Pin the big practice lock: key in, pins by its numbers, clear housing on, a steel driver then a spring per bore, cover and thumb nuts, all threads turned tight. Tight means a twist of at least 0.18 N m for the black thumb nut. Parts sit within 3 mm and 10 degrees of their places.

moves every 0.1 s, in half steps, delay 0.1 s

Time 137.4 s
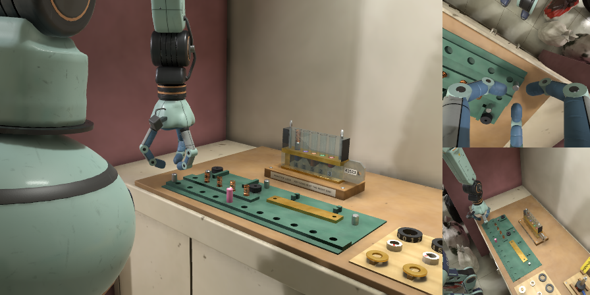C515 R476572487500600500429500571031t500477633i521512633m480512633e473427461

R502536502t500504500i496497500m504497500
R502530502t500503500i495497500m505497500
R500520500t500503500i495498500m505497500
Rt500504500i495498500m505497500
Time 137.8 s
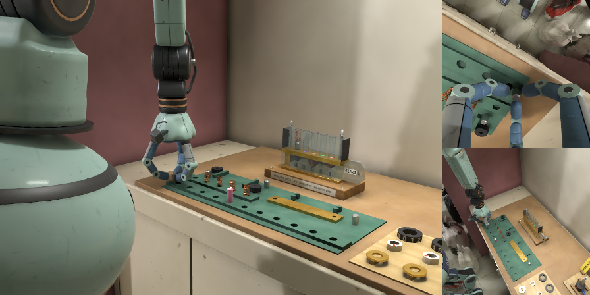C515 R477578488500600500429500571021t500481633i516509633m485509633e474431464

R500502500t500504500i495497500m505497500
Rt500504500i495497500m505497500
Rt500505500i495497500m505497500
Rt500505499i499500499m501500499
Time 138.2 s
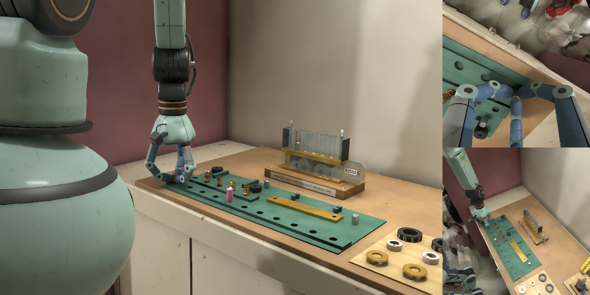C515 R477578488500600500429500571009t500486633i510506634m490506634e475432465

Rt500501498i497498497m503498497
Rt500503496i494496494m507496494
Rt500505496i491494493m509494493
Rm508495494
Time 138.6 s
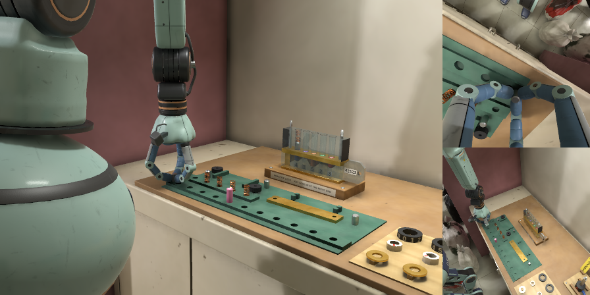C515 R477578488500600500429500571007t500487632i510505632m491505632e475432465

R500498500t500505497i492496495
R504482500
R512462500
R532446503
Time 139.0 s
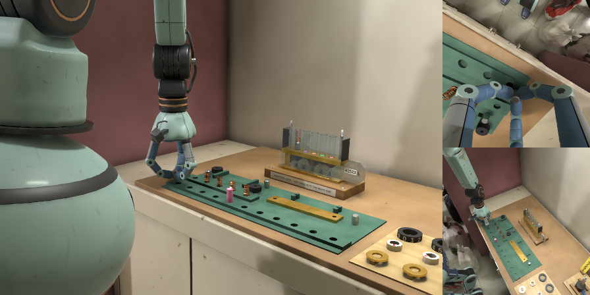C515 R478574488500600500429500571007t500487632i509506632m491505632e475429463

R556436507
R576436509
R586442509
R592448510
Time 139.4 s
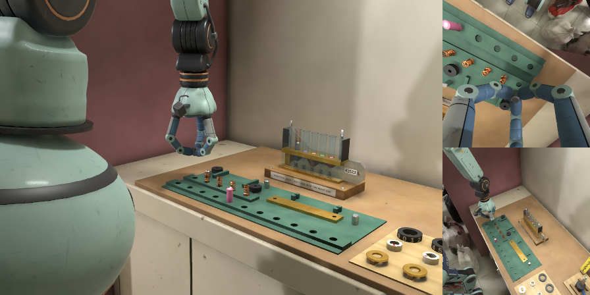C515 R493561490500600500429500571007t500487632i509506632m491505632e479421453

R594454512
R596458512
R596460512
R598464512
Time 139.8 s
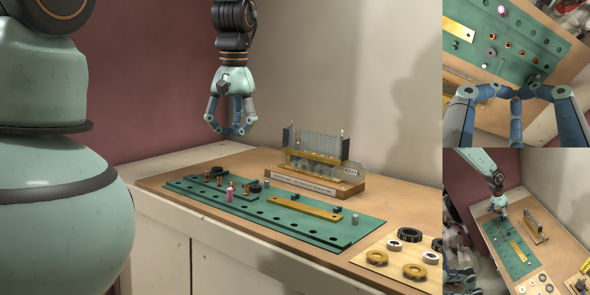C515 R513551492500600500429500570007t500487632i509506632m491505632e486420448

R602468512
R602474510
R602480512
R596490512
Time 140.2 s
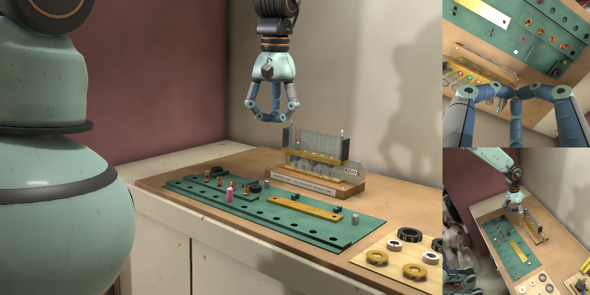C515 R535545495500600500429500570007t500487632i509506632m491505632e494424446

R584502509
R560518505
R532526503
R514518502
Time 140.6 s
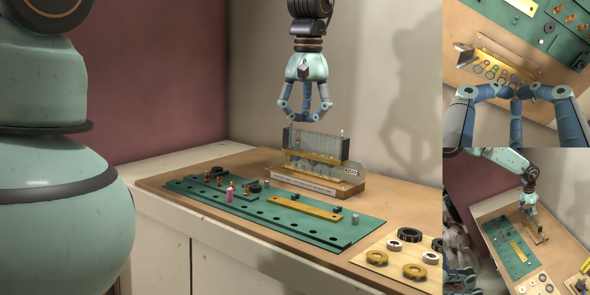C515 R549548496500600500429500570007t500487632i509506632m491505632e501432448

hold
R500500500
hold
R500502500
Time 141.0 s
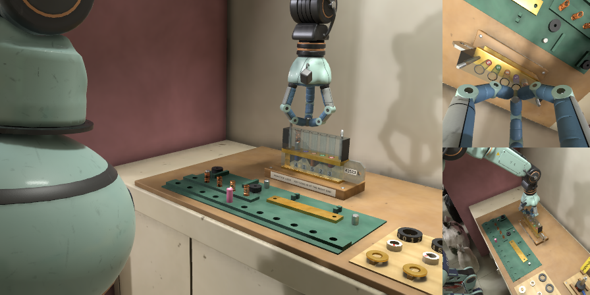C515 R549549496500600500429500570007t500487632i509506632m491505632e501433448

R498506500502500500500
R496510500i493495495m508497495
R498512500
R498512500500500502500
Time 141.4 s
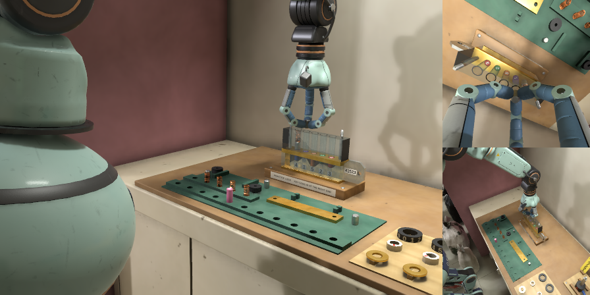C515 R549550496500600501429500570007t500487632i510505632m491505632e502433448

R500510500
R500506500
R500504500
hold
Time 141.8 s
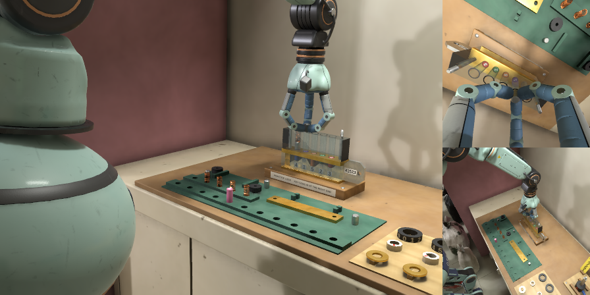C515 R549552496500600501429499570007t500487632i510505632m491505632e502435449

hold
Rt500504498i494497496m506497496
Rt500501499i498499499m502499499
Rt500499500i501500500m499500500
Rt500497500i503501500m497502500
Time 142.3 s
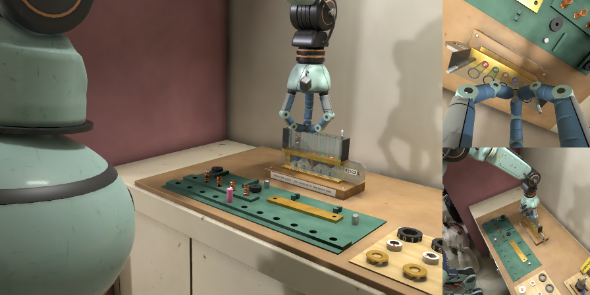C515 R549552496500600501429499570008t500486632i510506632m491505632e502435449

Rt500495500i504502500m496503500
Rt500491501i508505500m490506500
Rt500491501
Rt500492500
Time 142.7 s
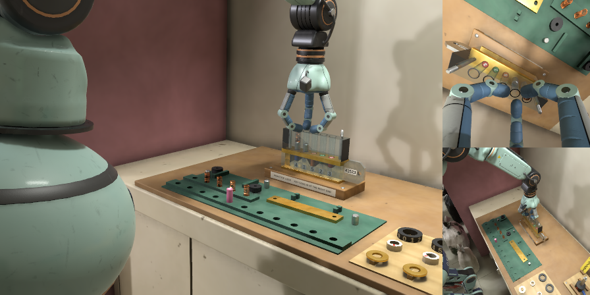C515 R549552497500600501429499570025t500478632i517509632m483510632e502435449

Ri502501500m498501500
hold
Rt500503501
Rt500505501m501499501
